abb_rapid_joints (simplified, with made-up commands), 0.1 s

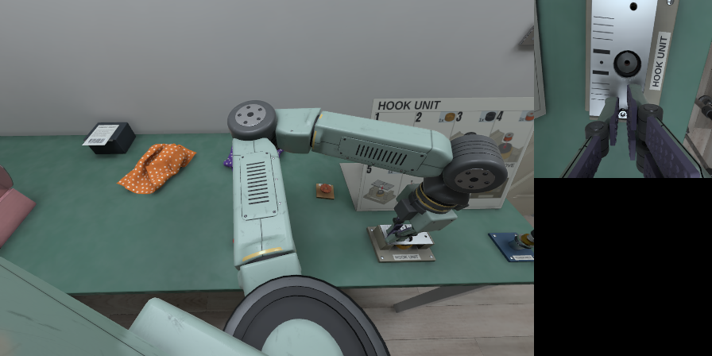R joints -36 96 80 128 79 94 -31, 552 -180 847, 0 0 -100, -88 -47 0, 7. Torso joints 599. Base. Head 22 50. Camera 227 29 1324, 60 24 -77, 37 -93 0
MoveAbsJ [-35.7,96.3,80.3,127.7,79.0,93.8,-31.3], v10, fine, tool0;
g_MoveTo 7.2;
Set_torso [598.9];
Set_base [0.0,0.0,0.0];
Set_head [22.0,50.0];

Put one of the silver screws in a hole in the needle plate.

MoveAbsJ [-35.0,94.3,79.5,128.2,79.9,95.7,-2.5], v80, fine, tool0;
g_MoveTo 5.8;
Set_base [0.0,0.1,0.0];
Set_head [21.9,50.0];
